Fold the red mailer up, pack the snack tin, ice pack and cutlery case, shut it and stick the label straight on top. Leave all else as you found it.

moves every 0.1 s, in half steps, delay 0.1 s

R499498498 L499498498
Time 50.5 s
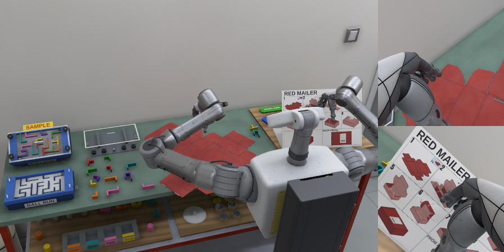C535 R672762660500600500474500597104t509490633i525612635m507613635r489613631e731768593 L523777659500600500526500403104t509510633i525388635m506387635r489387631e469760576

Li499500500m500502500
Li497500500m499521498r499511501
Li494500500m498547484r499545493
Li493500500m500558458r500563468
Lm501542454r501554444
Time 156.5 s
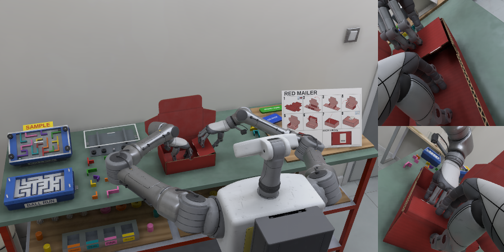C535 R529798640469595496406468486037t515526633i524577634m506582634r489582632e637768595 L497813629500600500411500455038t514475634i524423635m506420635r489418631e439749541

R493528502503486490500t499499500i500505501
R497524503503488490500t499500500
R501520502502490492500t500506500i500495500m500496500r500496500
R504514501502492492500t500506500r500494500
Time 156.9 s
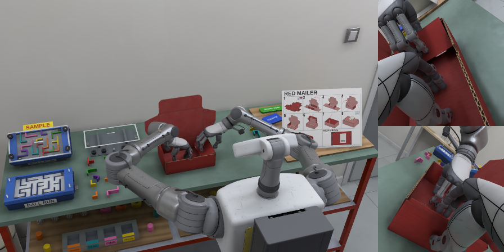C535 R529803641476597494406475476043t514524633i525582635m506584635r489582632e630767597 L497813629500600500411500455038t514475633i524423635m506420635r489418631e439749541

R504512501502492494500
R502508501501494496500t500505499i500495499m500497499r500496500
Rt500507498i500495499m500496499r500497500
Rt500508498i500495499
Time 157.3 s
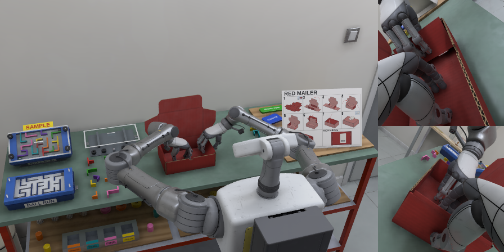C535 R530806642479598494407478471033t515528633i525576635m506578635r489575632e628766597 L497813629500600500411500455038t514475633i524423635m506420635r489418631e439749540

Rt500509499i500495500m500497500r500498500
Rt500509498i499495499m500498500
Rt500511498i499494499m500497500r500498500
Rt500512497i499493499m500496500r500497500
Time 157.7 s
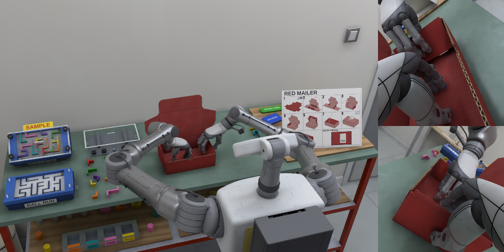C535 R530806642480598494406479472027t515531633i524574635m506575634r489574632e628766597 L497813629500600500411500455038t514475633i524423635m506420635r489418631e439749540

Rt500513497i500493499
R499504498t500515496i500493498m500497499r500497500
R502512499501500498500t501516495i500492498m500497499
R505518497t500517495i499492498m500496499r500496499
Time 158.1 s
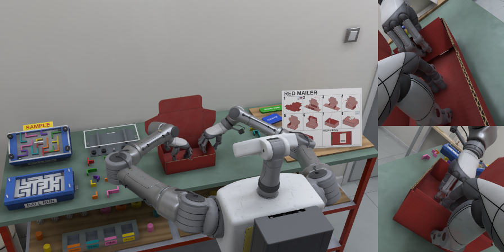C535 R530806642480598494406479472022t516533633i525571634m506572634r489571632e628766597 L497813629500600500411500455038t514475633i524423635m506420635r489418631e439749540

R503522497t500516495i499491498r500495498
R504528495499500498500t500515496i499490498m500496499
R506532495t499515496i499490498m500496499
R504528495t499515496i499490498m500496499
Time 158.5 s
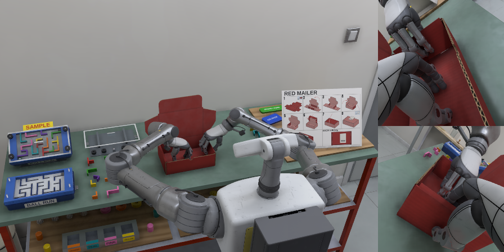C535 R532809642481598495406480472014t517539631i524568634m506569634r489569631e628767597 L497813629500600500411500455038t514475633i524423635m506420635r489418631e439749541

Rt499515495i499489497m500495499
R499510496t499515495i499489496m500495499r500497500
R499502496499500504500t498516494i499488496m500495499
R499496496498500506500t498517494i499488496r500497499
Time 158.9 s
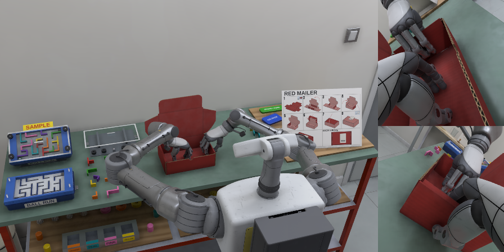C535 R532810642481598495406480472009t517541631i524566634m506567634r489567631e629768596 L497813629500600500410500455038t514475633i524423635m506420635r489418631e439749541

R499490496498500508500t498519493i499487496m500494498r500496499
R499488496497500510500t499521492i498486495m500493498
R501486498496500513500t499523490i498485494
R501486498496500515500t499525490i498484494m500492497r500496499
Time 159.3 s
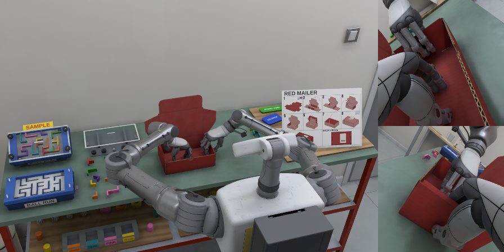C535 R532809642475597493407474472009t517540632i524565634m506566634r489566631e630770596 L497813629500600500410500455038t514475633i525423635m506420635r489418631e439749540

R502486499496500515500t499525490r500495499
R502488499496500515500t498525490i498484494
R502488501496500515500t498525489
R502488501496500515500t498525489r500494498
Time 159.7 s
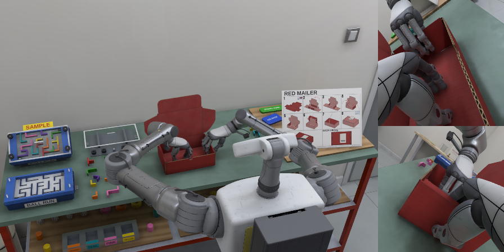C535 R532808642465593490411464473008t517541632i524565635m507565635r489566632e632773594 L497812629501600500411501455038t514476634i525423635m506420635r489418631e439749540

R502488499496500515500t498525488
R502488499496500513500t498526488e501506498
Rt498527488
Rt498528488
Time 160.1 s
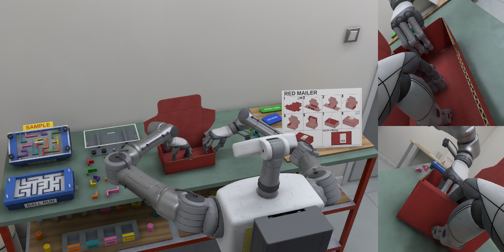C535 R532807642458590487414456474009t517539633i524564634m507565634r489565632e632775593 L497812629501600500411501455038t514476634i524423635m506420635r489418631e439749540

Rt498528488
R502494499501500498500t497528487i499485494
R501500498503500488500t497528487
R497504497506500481500t497528488
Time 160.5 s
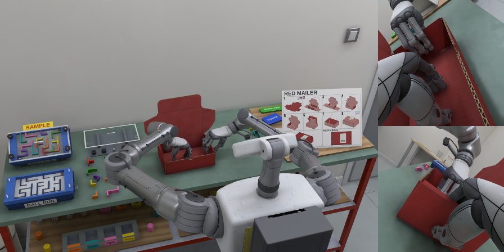C535 R532808642461591488412460473008t517539633i524564634m507564634r489565631e632775594 L497812629501600500411501455038t514476634i525423635m506420635r489418631e438749540

R497506497508500479500t497528488i498485494m499493497
R495506496509500478500t497528488
R495510496507500475500t496528488
R495514496506500481500t496528487
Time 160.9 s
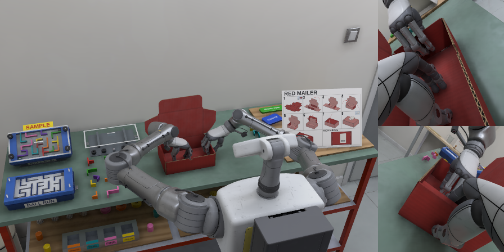C535 R532809642477597494407476472004t517541633i524561633m506562633r489563630e630770596 L497813629500600500411500455039t514476634i524423635m506420635r489418631e439749540

R497520497503500488500t496528487
R497524497502500494500t496527488
R497530497500500494500t495527488
R497530497t503528487i498486495m500495498
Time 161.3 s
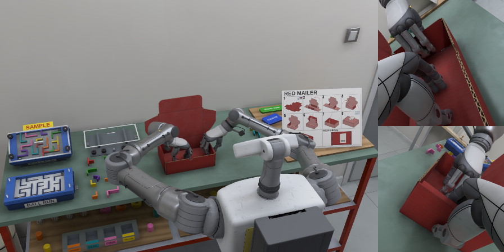C535 R532810642485599496406484471003t517542632i525561633m506562633r489562630e628767597 L497813629500600500411500455040t514477634i524422635m506420635r489418631e439750541

Rt503528487
Rt503527488
Rt503527488
Rt503527488
Rt503527488
Rt503527488
Rt503527488 L497492497
Rt503527488 L497458497e496474499
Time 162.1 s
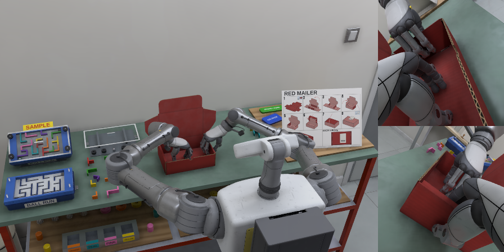C535 R532810642486599496405485471003t517542632i525561634m506562633r489562630e627767597 L497813629500600500411500455041t514478634i524421635m506420635r489418631e439750541

R497528495t503527488 L498424499500498500500t500501500i500499500e494456498
Rt503527488m500494498 L501414498502496499500e491450495
Rt503527488e494510498 L501438496502494499500e493466494
Rt503527488 L501474498
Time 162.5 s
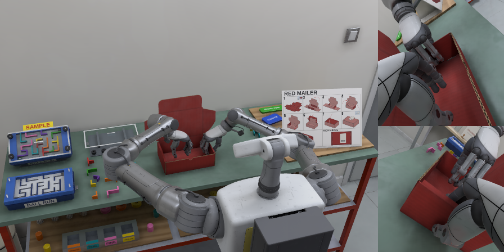C535 R532810642486599497405485471003t517542632i525561634m506562633r489563630e627767597 L497800628500600501411501454044t514479634i524419636m506419635r489418631e437741540

Rt503527488
Rt503527488
Rt503527488
R500500500500500500500t503527488
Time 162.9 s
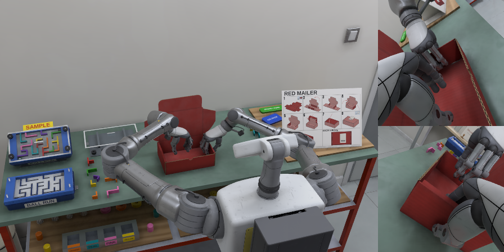C535 R532810642486599496405485471003t517543632i525561634m506562633r489563630e627766597 L497796628500600501412501452044t514479634i524419636m506419635r489418631e437740539

Rt503527488
Rt503526488
R502502494t503526488r500496499
Rt503526488
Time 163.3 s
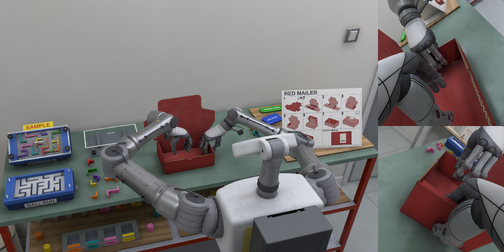C535 R531810643486599496405485471003t517543632i525562635m506563634r489564631e628766597 L496797629501600501412501452044t514479634i524419636m506419635r489418631e436740539

Rt503526488
Rt503526488i497484493
R503506497t503526488 L503496497502494501500
R504514495t503526488 L509484490505482497500
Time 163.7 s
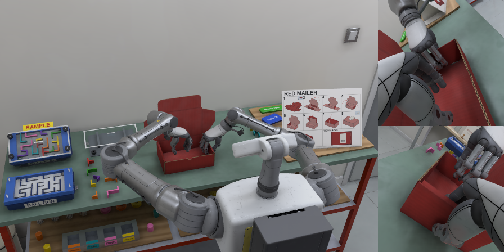C535 R531810642486599496405485471003t517543632i525562635m506563634r489563631e628766597 L496796628500600501412501452044t514479634i524419636m506419635r489418631e436740539

R505520491t502526488 L513472485508472494500
R507528490499500498500t502526488r500495498 L513468485510468495500
R507532490t503526488r500496499 L515474485510468495500t500497500i500503500m500503500r500503500
R507532492t503526488 L515482485510468493500t501495500i500506500m500505500r500505500
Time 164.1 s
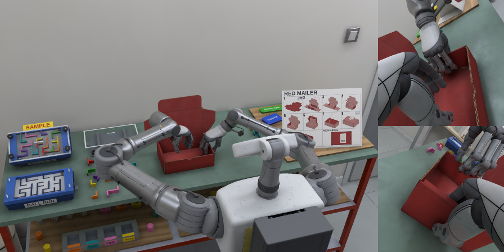C535 R532810642485599497405485471003t518544632i524563634m506563634r489563631e628766597 L499790626503600508424507435044t514479634i524419636m506419635r489418631e432736533

Rt502525488i498484494 L513486485509468492500m500505500r500505500
Rt502525488 L513486485508468494500t501496500i500506500m500505500r500505500
Rt502525488 L515488485508468494500t501496500i500506500m500505500r500505500
Rt502525488 L513488485510466493500i500506500m500505500r500505500
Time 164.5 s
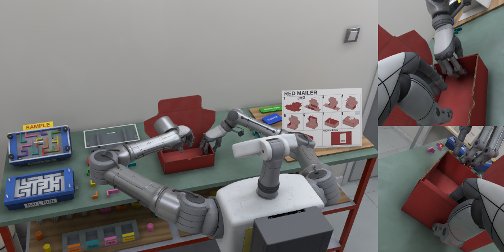C535 R532810642485599497405485471003t518544632i524563635m506564634r489564631e628767597 L502787623505599515443515419032t515474634i524427636m506425635r489425631e428737528

Rt502525488 L513488485510466493500t501496500i500506500m500505500r500505500e496532493
R505530491t502525488 L513488485508468494500t501496500i500506500m500505500r500505500
Rt502525488 L514486487508468494500t501496500i500506500m500505500r500505500
Rt502525488 L515488485510466495500t501496500i500506500m500505500r500505500
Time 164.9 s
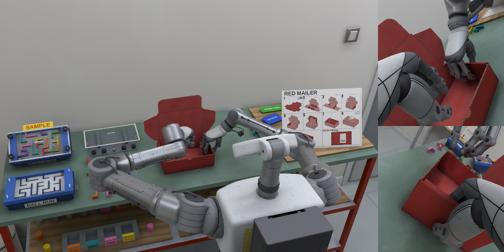C535 R532810642485599497405485471003t518544632i525563635m506564634r489564631e628767597 L504784620505597524466524409020t515469634i524434636m506432636r489431631e427744526

Rt502525488 L515488485510466495500t501496500i500506500m500505500r500505500
Rt502525488 L515486485510468495500t501496501i500506500m500505500r500505500
Rt502525488 L512490489507472496500t501496500i500506499m500506499r500505500
Rt502525488 L506494493t501495500i500505499m500506499r500505500
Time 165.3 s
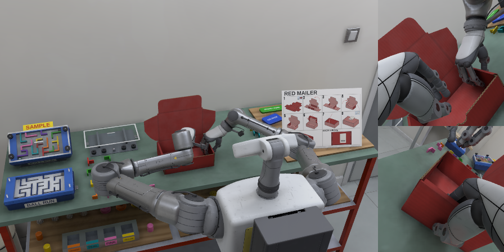C535 R532810642485599497405485471003t518544632i525563635m506564634r489564631e628767597 L507781617502595532491532406009t516465635i525441636m506438636r489437631e429751528

Rt502525488 L502498499500496500500t501494500m500505500r500505500
Rt502524488 Lm500504500r500505500
Rt502525488 L502500501t501495500
Rt502524488 Lt501495500i501497501m500501500
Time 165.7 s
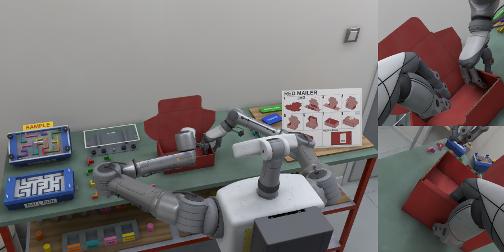C535 R532810642485599497405485471003t518544631i525563635m506564634r489564631e628767597 L507781617501594533495533406000t517459635i525445635m506444635r489443632e430753529

Rt502524488 Lt503486497i504476504m501488505r500497501
Rt502524488 Lt507463487i507441498m502456508r498474506
Rt502524489 Lt510451476i505416478m500415494r496441501
Rt502524489 Lt510455472i501430470m498412477r494420484
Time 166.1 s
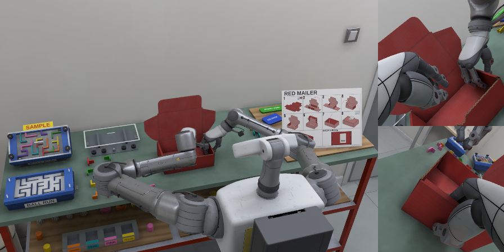C535 R532810642485599497405485471003t518544631i525563635m506564634r489564631e628767597 L508781617501594533495533406008t522434629i530404638m508416643r488429636e430753529

Rt502524489 Lt507471477i497462475m497437468r494429470
Rt502524489 Lt503487488m498473478
Rt502524489 Li498499499m499491491r498485487
Rt502524489 Lt499503501i494519516m499514511r500501501
